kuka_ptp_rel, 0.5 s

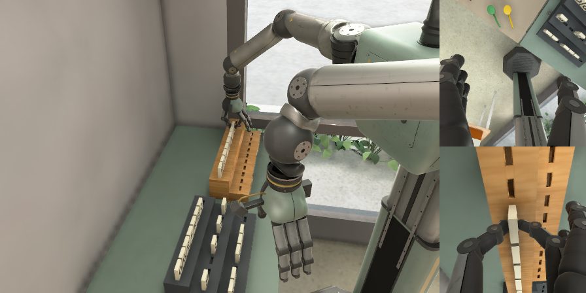R joints 75 89 -124 66 -44 18 -77, 245 -751 921, -2 0 -100, -87 49 1, 7, tips 0 -12 145, 23 79 145, 0 13 146, -23 78 145. L joints 135 30 -127 115 -64 29 -101, 478 164 1250, 0 0 -100, 0 -100 0, 126, tips 0 76 145, 23 -74 147, 0 -74 147, -23 -74 147. Torso joints 923. Base. Camera 712 567 1796, -24 -78 -58, -95 31 -2

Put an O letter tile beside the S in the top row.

R: PTP_REL {A1 0.21, A2 0.29, A3 0.25, A4 0.34, A5 -0.39, A6 -0.32, A7 -0.17}
R: GRIP(19.2)
R: SET_thumb({thumb_x 0.0, thumb_y -7.4, thumb_z 0.3})
R: SET_index({index_x 0.0, index_y 7.3, index_z -4.2})
R: SET_middle({middle_x 0.0, middle_y 8.2, middle_z 0.4})
R: SET_ring({ring_x 0.0, ring_y 7.6, ring_z -4.1})
L: PTP_REL {A1 0.02, A2 0.08, A3 -0.03, A4 0.05, A5 0.01, A6 -0.03, A7 -0.03}
